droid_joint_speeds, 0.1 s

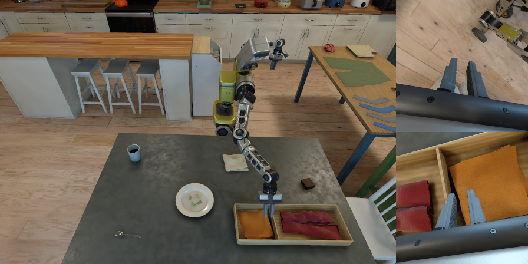R joints 138 110 -128 47 -125 58 35, 147 -873 79, 4 -55 -84, -100 -6 0, 20. L joints 100 83 -78 110 111 -111 -25, 326 368 263, -12 -16 -98, -84 -51 19, 18. Torso joints 358. Base. Camera -162 -1489 1210, -6 73 -68, 100 7 -1

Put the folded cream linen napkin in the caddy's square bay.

[-0.48, 0.22, 0.83, 0.52, -0.18, 0.42, -0.02, 0.82, 0.00, -0.01, 0.00, 0.00, 0.00, 0.00, 0.01, 0.84, 0.000, 0.000, 0.000, 0.00]
